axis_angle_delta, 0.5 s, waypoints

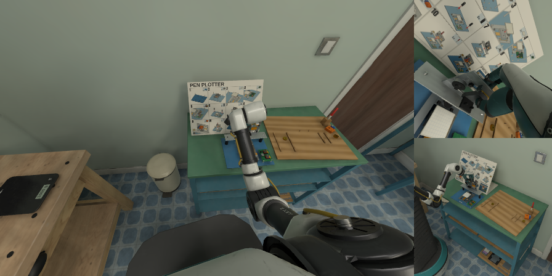R 525 -364 139, -3 -33 -94, 98 -18 3, 6, tips 15 36 124, 23 56 125, 6 57 125, -10 43 56, -22 42 51. Base. Head -15 48. Camera 83 -24 655, 62 -17 -76, -26 -97 1

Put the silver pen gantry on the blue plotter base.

position: -0.1 0.1 -0.7; gripper: 0.0; thumb: 0.2 1.9 -0.8; index: -0.2 -0.9 -0.4; middle: -0.1 -0.9 -0.4; ring: 0.0 0.0 0.0; little: 0.0 0.0 0.0
base: 0.0 0.0 0.0
head: 0.3 0.0
